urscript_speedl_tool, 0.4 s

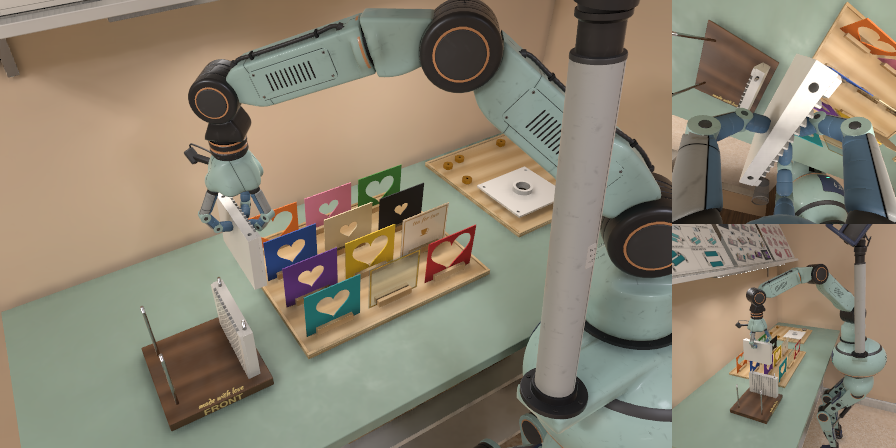R -183 623 783, 0 100 1, 88 0 48, 25, tips 0 -24 132, 15 10 133, -16 10 132. Base. Camera 876, -2 62 78, 100 4 0

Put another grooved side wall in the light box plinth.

speedl(in_tool([-0.025, -0.125, -0.007, 0.00, 0.00, 0.00]), a=5)
rq_move(237)
set_thumb([0.000, 0.000, 0.000])
set_index([0.000, 0.000, 0.000])
set_middle([0.000, 0.000, 0.000])
set_base([0.000, 0.000, 0.000])
